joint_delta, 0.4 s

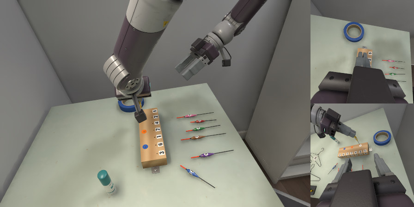R joints -4 10 92 46 106 41 -131, 522 -18 176, 51 66 -55, 70 -69 -18, 70. L joints 7 53 24 68 69 36 -120, 613 137 143, 36 -50 -78, -81 -59 0, 2. Torso joints 800. Camera 283 480 496, 47 -61 -64, -84 -53 -11

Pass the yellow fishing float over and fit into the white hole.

L500516504486508498491498
